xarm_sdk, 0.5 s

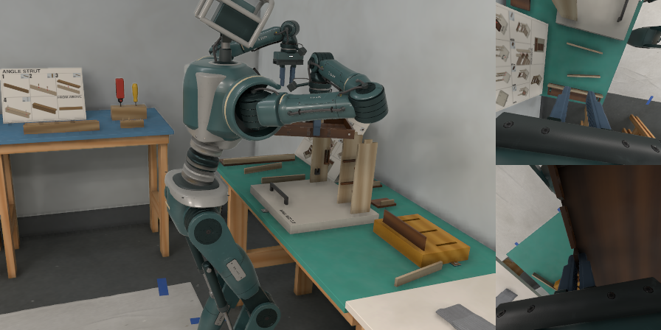R 274 -165 333, -1 -1 -100, 38 92 -1, 5. L 399 330 392, 0 0 -100, -100 2 0, 28. Base. Camera -489 -1543 744, 35 88 -32, 93 -35 3
right.set_servo_cartesian([274.2, -165.1, 332.7, -179.2, -0.1, 157.4])
right.set_gripper_position(42)
left.set_servo_cartesian([399.1, 329.7, 392.4, 179.8, 0.1, -91.0])
left.set_gripper_position(216)
base.move(0.0, 0.0, 0.0)

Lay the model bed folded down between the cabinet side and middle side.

right.set_servo_cartesian([278.5, -92.8, 280.7, -179.8, 0.0, 167.1])
right.set_gripper_position(0)
left.set_servo_cartesian([398.8, 329.7, 392.2, 179.8, 0.1, -91.0])
base.move(0.1, 0.0, 0.0)
